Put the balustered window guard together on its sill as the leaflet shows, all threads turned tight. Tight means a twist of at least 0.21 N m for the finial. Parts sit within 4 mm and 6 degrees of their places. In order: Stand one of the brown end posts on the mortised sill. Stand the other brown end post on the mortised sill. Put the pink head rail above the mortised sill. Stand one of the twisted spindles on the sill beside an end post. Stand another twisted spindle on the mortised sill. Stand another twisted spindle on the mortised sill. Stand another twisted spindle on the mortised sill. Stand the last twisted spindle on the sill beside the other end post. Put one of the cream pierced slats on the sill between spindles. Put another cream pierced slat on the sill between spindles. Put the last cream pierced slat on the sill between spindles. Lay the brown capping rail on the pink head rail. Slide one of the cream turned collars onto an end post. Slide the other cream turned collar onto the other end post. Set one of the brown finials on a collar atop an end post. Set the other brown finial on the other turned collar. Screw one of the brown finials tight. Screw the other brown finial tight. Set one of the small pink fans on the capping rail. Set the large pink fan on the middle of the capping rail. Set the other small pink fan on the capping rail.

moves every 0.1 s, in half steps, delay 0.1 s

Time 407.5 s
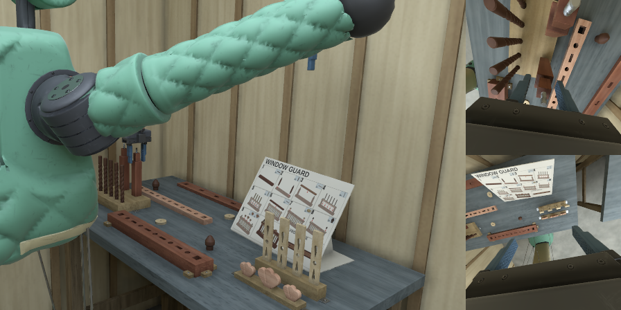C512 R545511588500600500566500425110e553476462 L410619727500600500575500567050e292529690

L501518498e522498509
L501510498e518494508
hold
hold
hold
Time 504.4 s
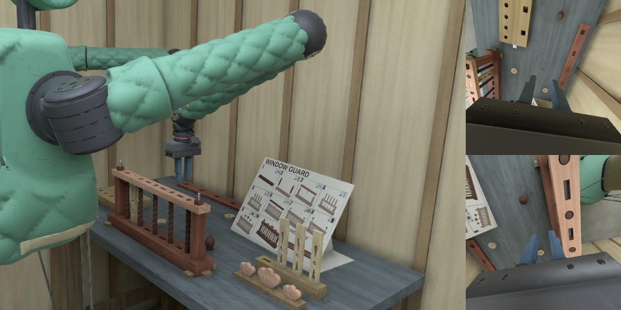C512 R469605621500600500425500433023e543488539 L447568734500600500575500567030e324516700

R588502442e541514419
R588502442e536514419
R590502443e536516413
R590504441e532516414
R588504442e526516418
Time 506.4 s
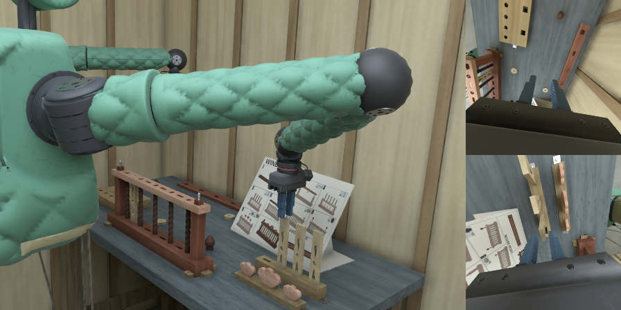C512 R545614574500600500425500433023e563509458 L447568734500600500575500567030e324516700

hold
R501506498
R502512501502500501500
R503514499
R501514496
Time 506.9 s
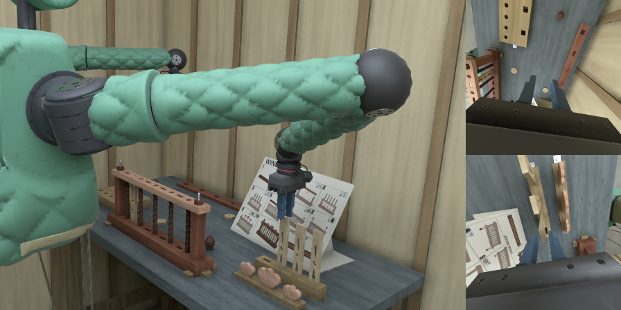C512 R545616574500600500425500433023e563510459 L447568734500600500575500567030e324516700

R499508497
R499502497
hold
R499498496500502500477
hold
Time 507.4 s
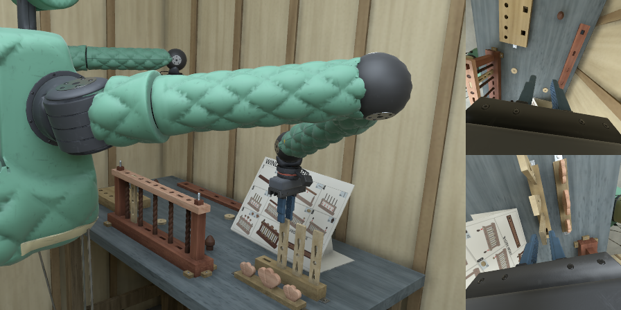C512 R545618574500600500425500434023e563511459 L447568734500600500575500567030e324516700

R501496498500500500500
hold
hold
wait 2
R499486496
R499468497
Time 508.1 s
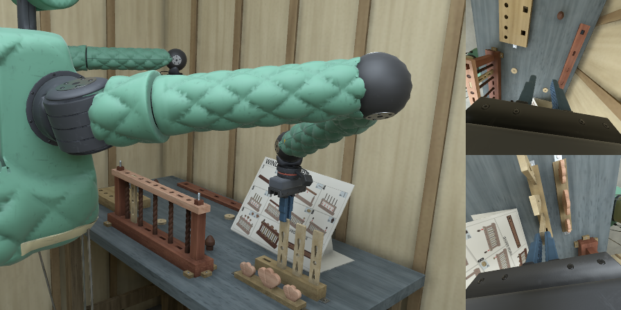C512 R545618574500600500425500434008e563511459 L447568734500600500575500567030e324516700

R494442500e496476505
R484422505e495466509
R458422520e497466528
R430434534e499468554
R416446545e500470571
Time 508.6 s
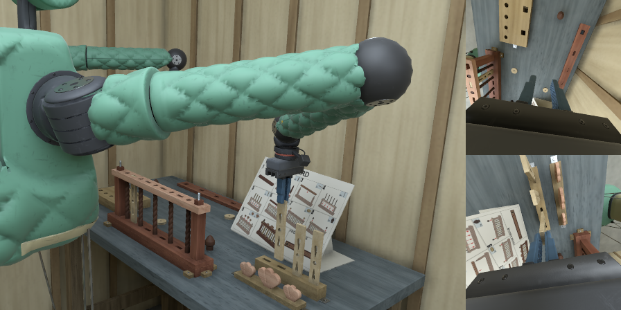C512 R541603576500600500425500434008e562503459 L447568734500600500575500567030e324516700

R414450546e498470577
R414452546e495468580
R413452543e492470584
R410450545e488468589
R413450543
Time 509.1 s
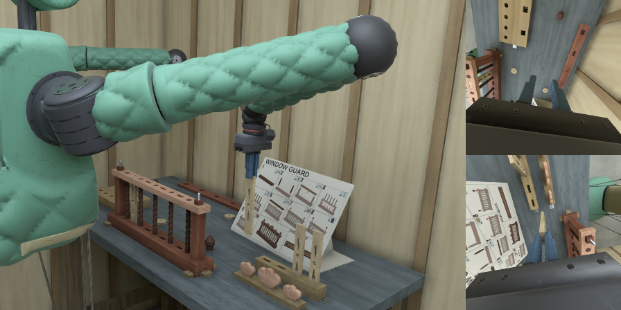C512 R517590590500600500425500434008e560493477 L447568734500600500575500567030e324516700

R410452545
R410452545
R412452545e475468591
R412452545e469466591
R412450545500498500500e466468592
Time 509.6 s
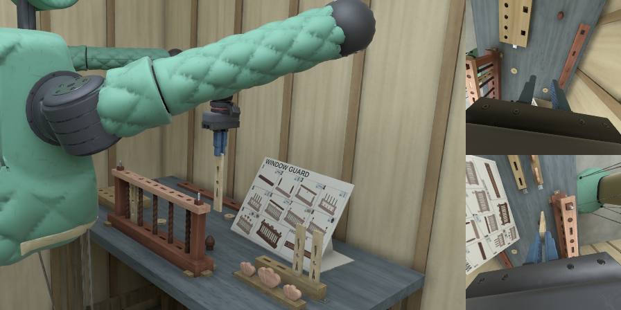C512 R494577602500600500425500434008e555483498 L447568734500600500575500567030e324516700

R410452545e465474590
R413452543e462476586
R410456545e457478589
R407462548e453482594
R404474549e450488597
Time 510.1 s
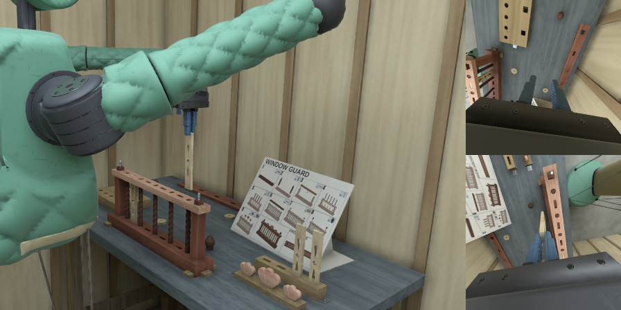C512 R469565616500600500426500433008e544472520 L447568734500600500575500567030e324516700

R406484550e448494597
R407492548e446500596
R410496545e445504592
R423500538e449508580
R450508524
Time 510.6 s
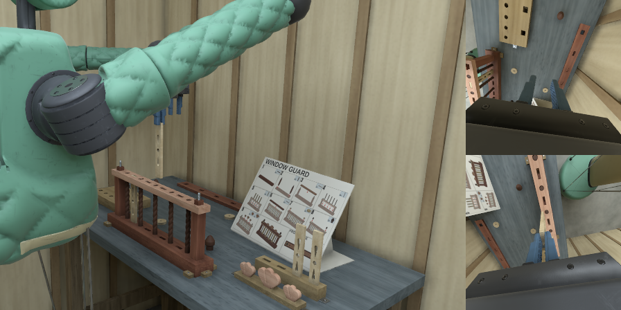C512 R444561630500600499426500433008e529468544 L447568734500600500575500567030e324516700

R477516507
R497512497
R501502496
hold
hold
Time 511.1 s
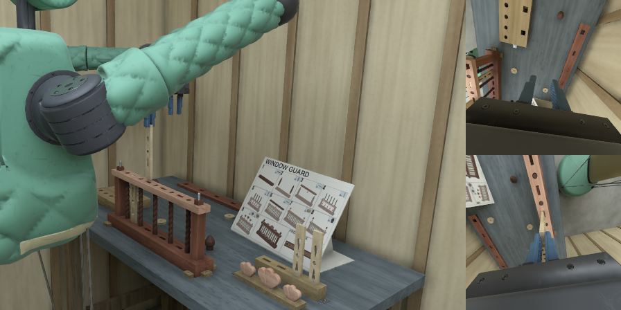C512 R437564634500600500425500433008e525469551 L447568734500600500575500567030e325515700

R497498497
hold
R499498496
hold
hold
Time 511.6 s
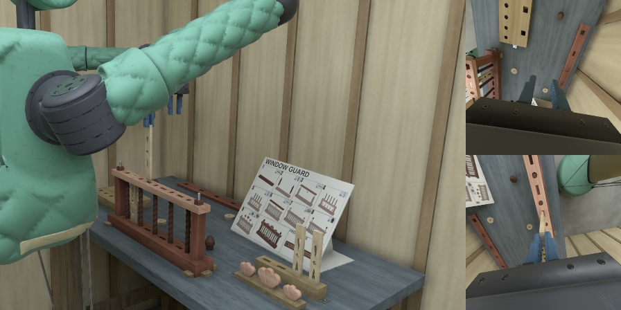C512 R437564634500600500426500433008e524469551 L447568734500600500575500567030e324516700

R499496496
hold
hold
R497504495
R498510493
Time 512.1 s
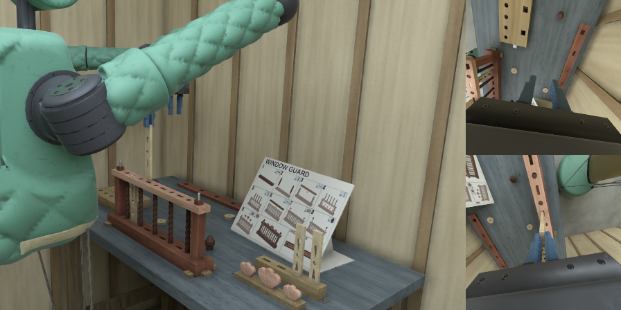C512 R437565633500600500425500433008e524469551 L447568734500600500575500567030e324516700

R500514494
R499518496
R499528497
R499540497
R501558496501500503500
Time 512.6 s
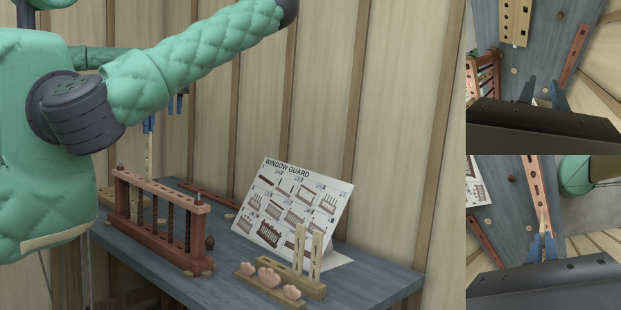C512 R437571633500600500426500433008e525471553 L447568734500600500575500567030e324516700

R501574496e503548530
R499582496
R499582496
R499582496
R499578497
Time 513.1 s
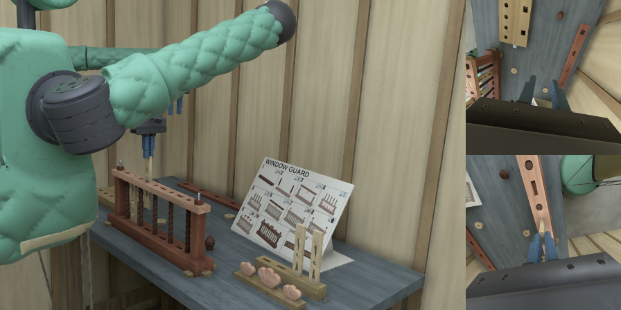C512 R437592633499600500426499433008e525481559 L447568734500600500575500567030e324516700

R499570497e494548532
R499558496
R499538496
R499522496
R499512496
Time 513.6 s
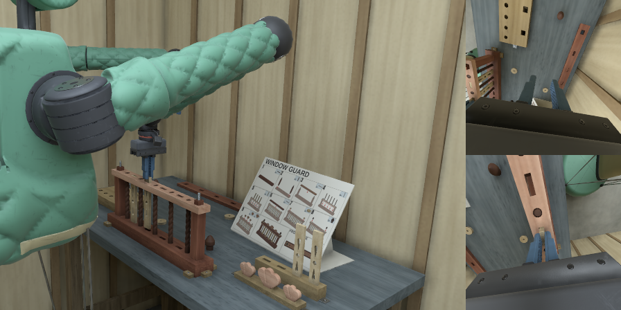C512 R437608633499600500426499433008e524491565 L447568734500600500575500567030e324516700

R499510496
hold
R499500497
hold
hold
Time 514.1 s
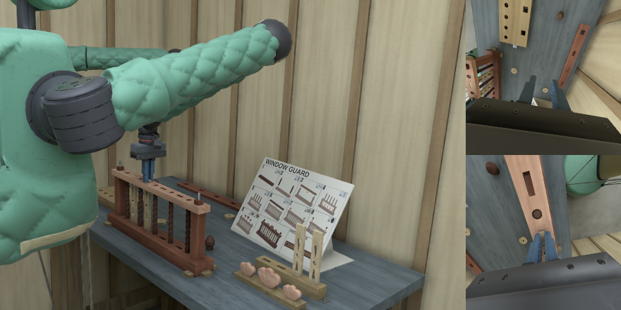C512 R437611633499600500426499433008e524492566 L447568734500600500575500567030e324516700

R499496496500500500515
hold
hold
R501498498
R501496498
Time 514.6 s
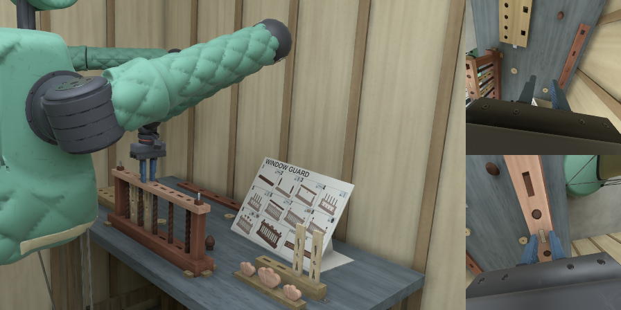C512 R436611633499600500426499433023e524492566 L447568734500600500575500567030e324516700

R501486496
R506474494
R528470479
R554472463
R579484450e553496433
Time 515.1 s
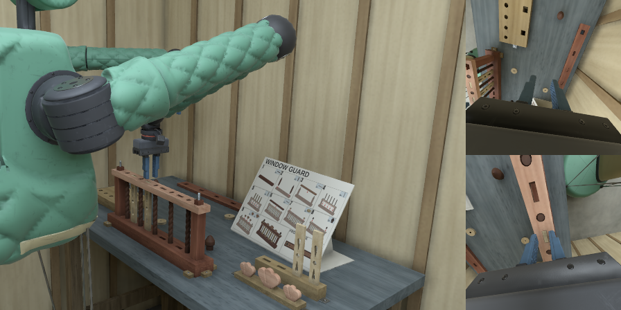C512 R441606631499600500426499433023e527490563 L447568734500600500575500567030e324516700

R592496441e555500425
R595500440e557504420
R590498443e553508420
R592498441e550510415
R592500441e546510414
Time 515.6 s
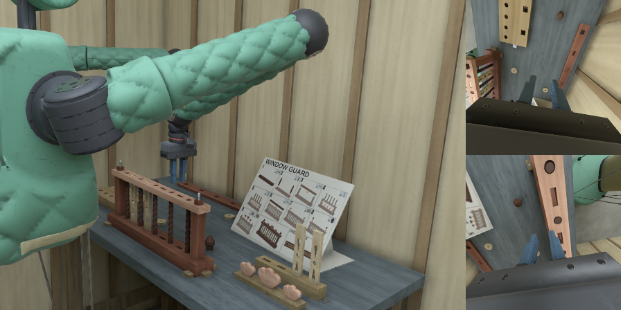C512 R465605616499600500426499433023e542487540 L447568734500600500575500567030e324516700

R592500441
R594498442
R592500441e532512414
R592502441
R592504441
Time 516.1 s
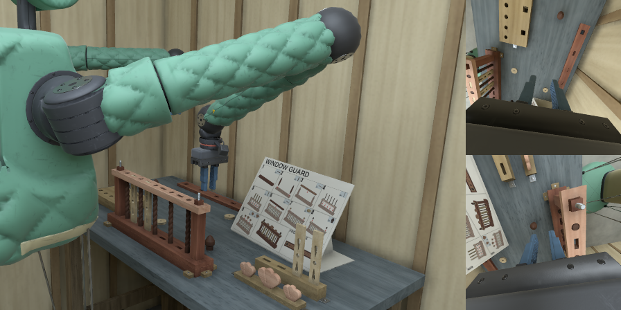C512 R494606599499600500426499433023e555488507 L447568734500600500575500567030e324516700

R592504443e524520413
R592504443e526538407
R590504443e528560400
R592504441e521558402
R595504440e515562402
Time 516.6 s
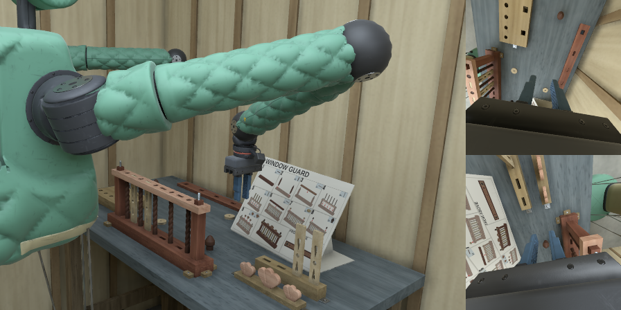C512 R516608586499600500426499433023e561496483 L447568734500600500575500567030e324516700

R594504442e508554408
R592506441e500534420
R592504443
R587504444501502498500
R584506449e497546438
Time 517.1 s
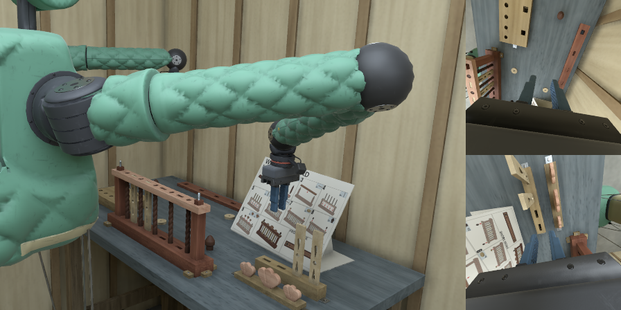C512 R542609570499600500425499433023e562506456 L447568734500600500575500567030e324516700

R571512456e498546455
R545522470e500528485
R517524487e504516508
R501514496e505508516
R498502499e505502518
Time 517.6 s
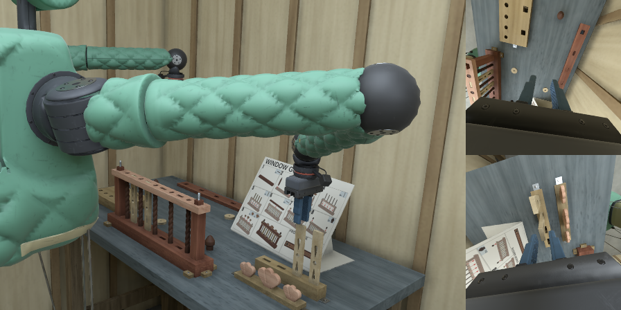C512 R555615562499600500425500434023e560515443 L447568734500600500575500567030e324516700

Re505502518
hold
hold
R501504498
R503512499
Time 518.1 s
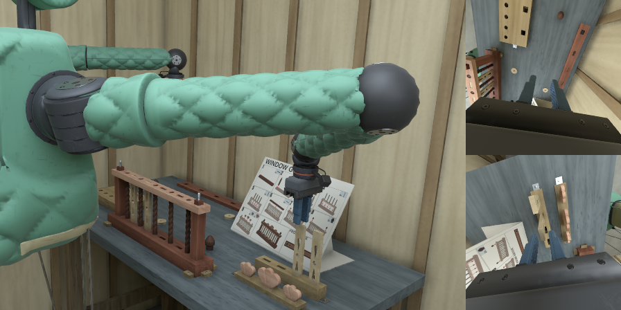C512 R555615563500600500425500434023e560515443 L447568734500600500575500567030e324516700

R503516499499498497500
R501514498
R498506499500500500500
hold
hold
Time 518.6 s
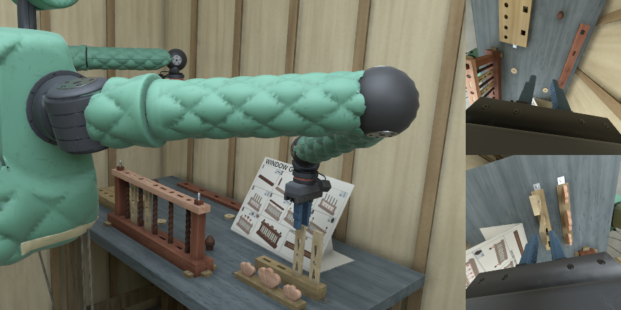C512 R555618563500600500425500433023e561516445 L447568734500600500575500567030e324516700

R499498496500500500477
hold
R499498497
hold
R499496497
R499486497
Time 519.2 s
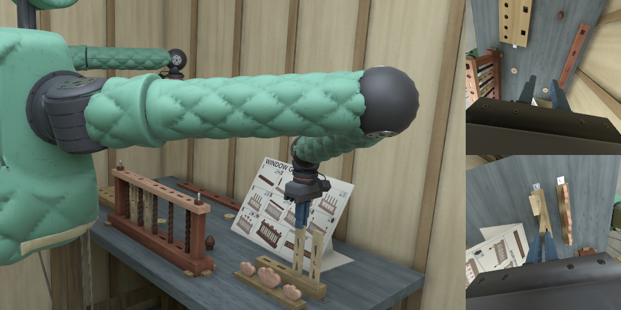C512 R555618563500600500425500433008e561516445 L447568734500600500575500567030e324516700

R499470497
R494446498
R486426504e498472508
R463424517
R438430530
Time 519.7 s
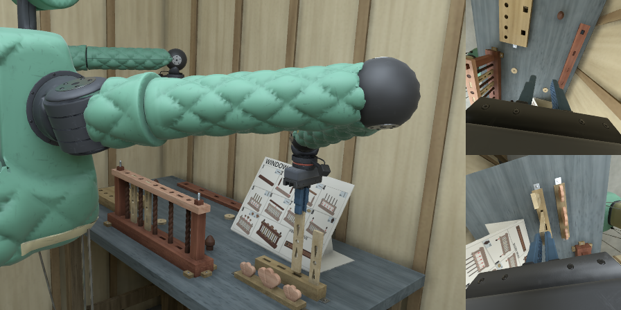C512 R553606564500600500425500433008e560512443 L447568734500600500575500567030e324516700

R422442540
R417450543e508468566
R415452542e507464571
R414452540e504466573
R414450540e503470575
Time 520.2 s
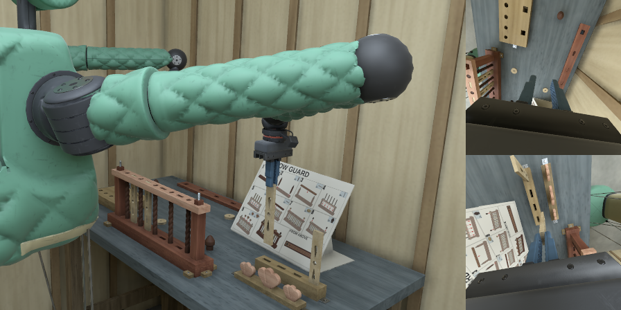C512 R529590576501600500425500434008e561501458 L447568734500600500575500567030e324516700

R413450541e500466578
R416452540e497466581
R416452540e495468582
R413450541e491466585
R416452540e487466586
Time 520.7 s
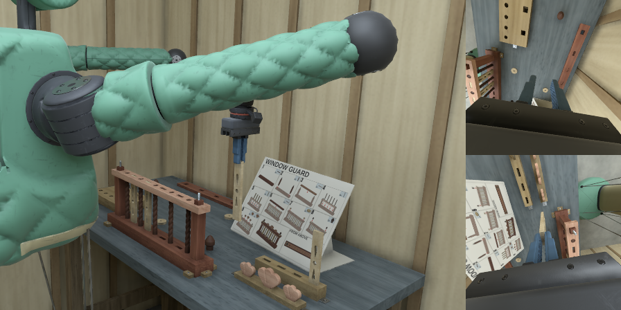C512 R508578587501600500425500433008e560492474 L447568734500600500575500567030e324516700

R413450541e485468587
R414450540e481466586
R413452541e476464589
R416456540e474470588
R413464541e471476591
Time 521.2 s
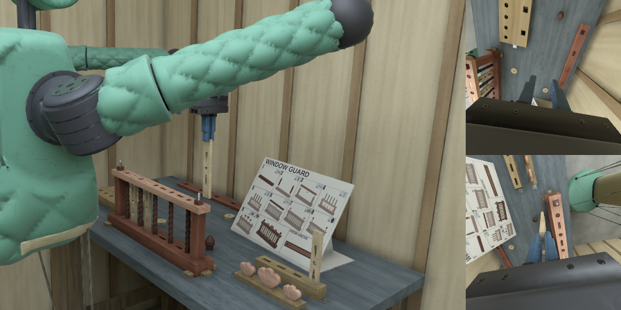C512 R485566599501600500425500433008e554480496 L447568734500600500575500567030e324516700

R408474544e466478598
R408486546e463484602
R406492545e461490603
R416496540e462496593
R428500534e466502581
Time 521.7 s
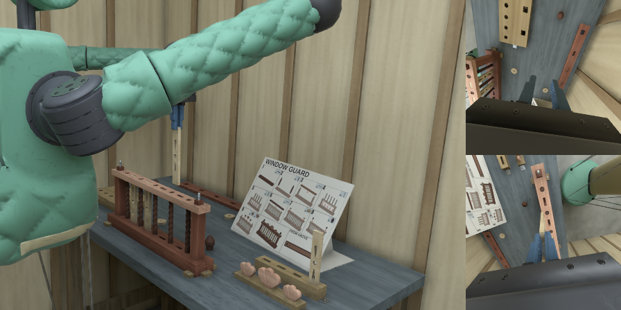C512 R460561612500600499425500433008e544473521 L447568734500600500575500567030e324516700

R452510518e479510558
R480518504e493518534
R497512497e501516515
hold
hold
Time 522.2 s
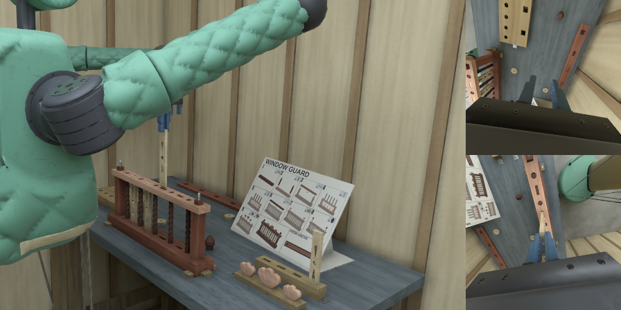C512 R451565617500600500425500433008e539472532 L447568734500600500575500567030e324516700

hold
hold
hold
R501496498
hold
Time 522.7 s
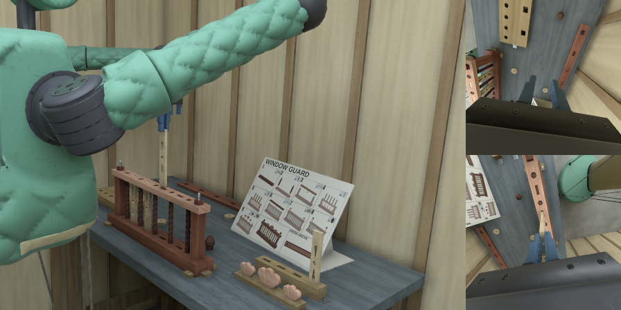C512 R451564617500600500425500433008e538472533 L447568734500600500575500567030e324516700

hold
hold
hold
hold
R501504496499498502500
R504510495
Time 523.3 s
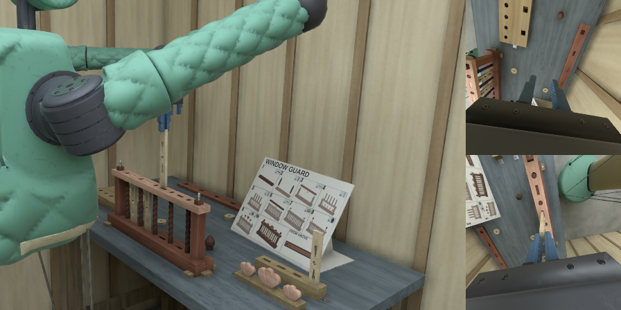C512 R452565617500600499426499433008e539473533 L447568734500600500575500567030e324516700

R504514495
R500516494
R497526495
R499538497
R501558498e503538528
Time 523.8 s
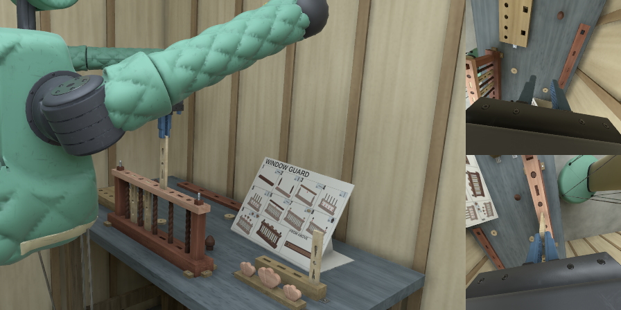C512 R452571616499600499426499433008e540475534 L447568734500600500575500567030e324516700

R499574496e505544531
R499582496e506552533
R499582496e506554533
R499584496e503558537
R499580496e502554534
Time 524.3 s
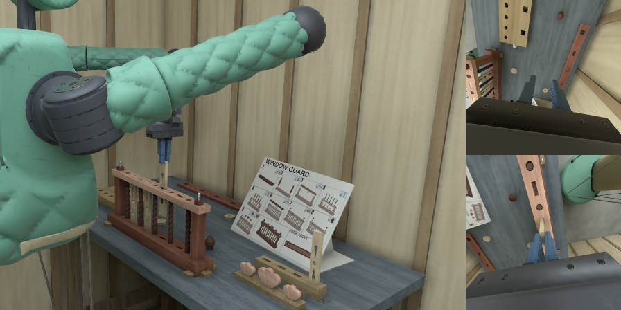C512 R452592616499600499426499433008e541485540 L447568734500600500575500567030e324516700

R499570496e501550530
R499560497e503546524
R501540498e500538519
R501522498e500526513
R499514496e501518509
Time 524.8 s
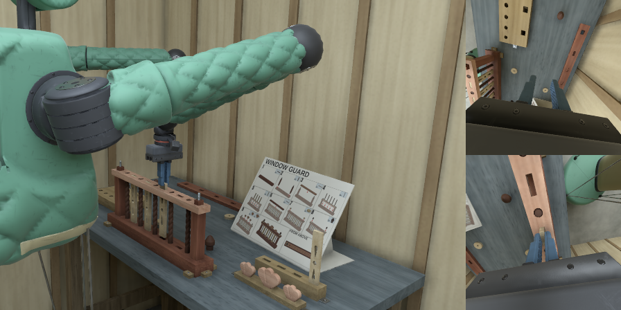C512 R452608617499600499426499433008e541496547 L447568734500600500575500567030e324516700

R499512496e499518510
hold
hold
hold
R499498497500500500515
hold
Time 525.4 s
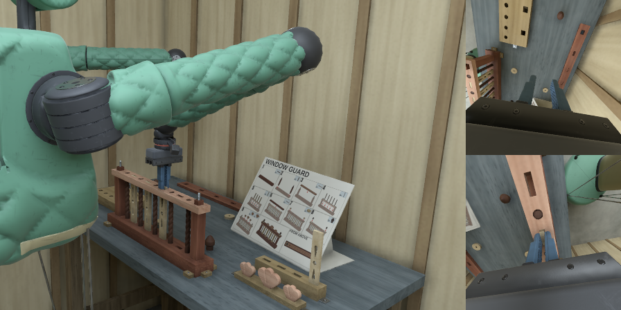C512 R452611616499600499426499433008e541497548 L447568734500600500575500567030e324516700

hold
hold
R501490496
R502478494
R517468487
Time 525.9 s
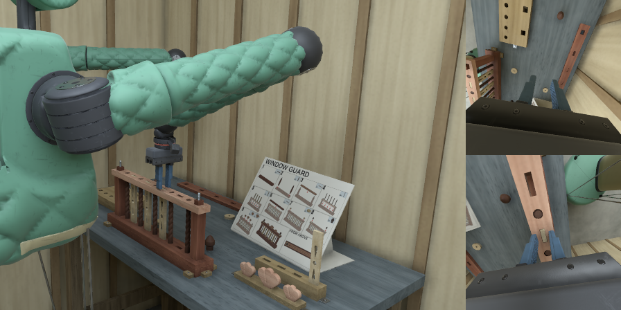C512 R452610616499600499426499433023e541497547 L447568734500600500575500567030e324516700

R545466470
R573470456e540492422
R589482445e544494407
R597490441e545502399
R594492442e543510398
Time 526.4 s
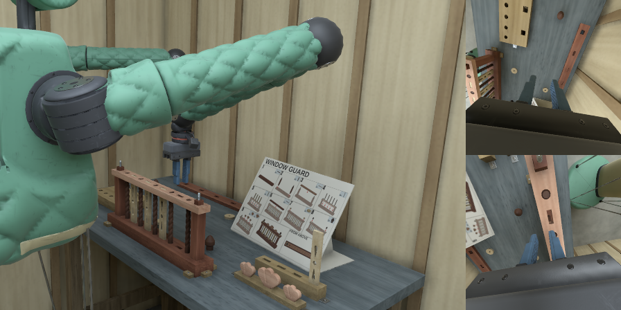C512 R469603607499600500426499433023e549492529 L447568734500600500575500567030e324516700

R594494444e536510400
R594496444e533510397
R594500442e526512399
R599504439e522516398
R597508441e519522403
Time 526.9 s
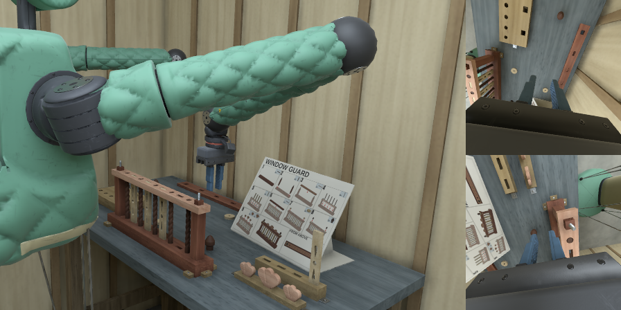C512 R498603590499600500426499433023e559494493 L447568734500600500575500567030e324516700

R601508442e514522404
R596508443501500498500e510524411
R596506443e505524411
R596508443e506546409
R594508444e505558407
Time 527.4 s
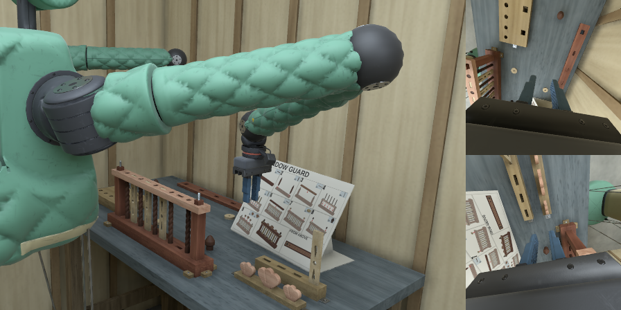C512 R522606576499600500426500433023e561498469 L447568734500600500575500567030e324516700

R596508443
R599510439
R599508441
R596508443e492544434
R591510445501502498500e491544443
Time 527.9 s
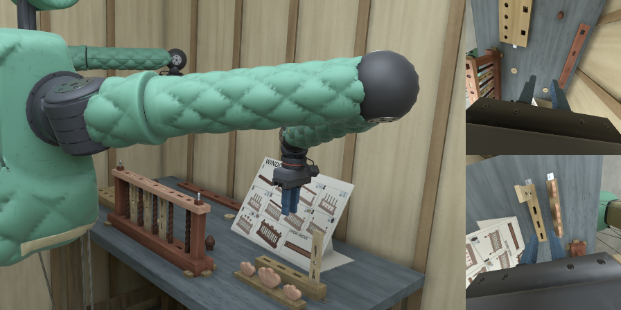C512 R549608561499600500426499433023e560510444 L447568734500600500575500567030e324516700

R584514449e491528462
R562516463
R531522481
R509520492
hold
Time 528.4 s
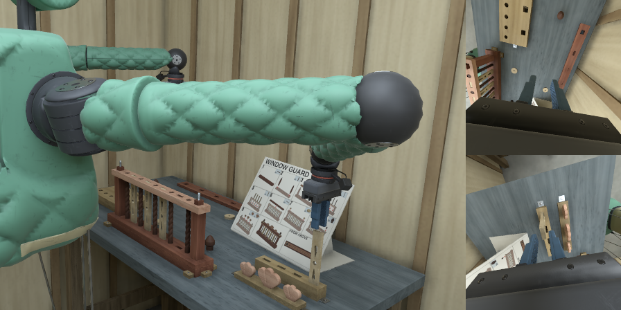C512 R565614552500600500425500433023e557517431 L447568734500600500575500567030e324516700

hold
R496496499
hold
hold
R500504500
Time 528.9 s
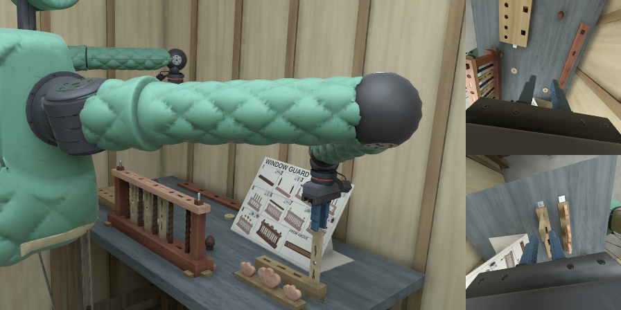C512 R565614551500600500425500433023e557518431 L447568734500600500575500567030e324516700

R500512500
R500516500
R499514497
R499506497
hold
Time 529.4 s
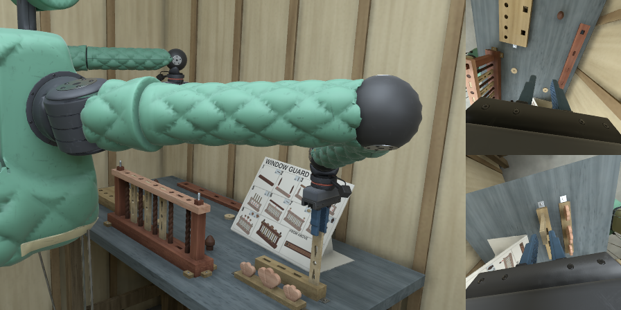C512 R565618552500600500425500433023e558519432 L447568734500600500575500567030e324516700

R499498497500500500477
hold
hold
hold
R498494499
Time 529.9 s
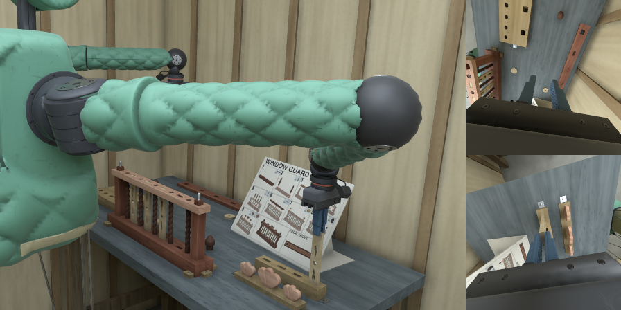C512 R565618552500600500425500433008e558519432 L447568734500600500575500567030e324516700

R498484499
R496468499
R492442499e500480506
R484422505e499472508
R458420520e503470522
